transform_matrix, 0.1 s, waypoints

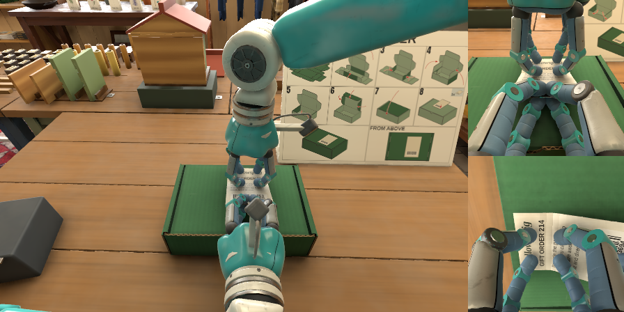R 450 -27 87, 0 0 -100, -70 71 0, 29, tips 0 -22 123, 20 0 122, 0 20 122, -22 0 123. L 376 -24 98, 98 -3 -22, 14 -71 69, 1, tips 0 8 122, 7 0 122, 0 -7 123, -6 0 123. Base. Head 0 42. Camera 159 0 395, 74 0 -67, 0 -100 0
right matrix: -0.710 -0.705 0.000 0.450 -0.705 0.710 -0.003 -0.027 0.002 -0.002 -1.000 0.087; gripper: 0.029; thumb: 0.000 -0.022 0.123; index: 0.020 0.000 0.122; middle: 0.000 0.020 0.122; ring: -0.022 0.000 0.123
left matrix: 0.173 0.135 0.976 0.376 0.699 -0.715 -0.025 -0.024 0.694 0.686 -0.218 0.098; gripper: 0.001; thumb: 0.000 0.008 0.122; index: 0.007 0.000 0.122; middle: 0.000 -0.007 0.123; ring: -0.006 0.000 0.123
base: 0.000 0.000 0.000
head: 0.001 0.733

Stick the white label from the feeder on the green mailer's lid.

right matrix: -0.710 -0.704 -0.005 0.448 -0.705 0.710 0.000 -0.027 0.004 0.003 -1.000 0.076; gripper: 0.030; index: 0.022 0.000 0.123; middle: 0.000 0.022 0.123
left matrix: 0.163 0.142 0.976 0.378 0.702 -0.712 -0.013 -0.024 0.693 0.688 -0.216 0.098; gripper: 0.000; thumb: 0.000 0.002 0.120; index: -0.002 0.001 0.117; middle: 0.000 0.006 0.116; ring: 0.006 0.000 0.116
base: 0.000 0.000 0.001
head: 0.005 0.733
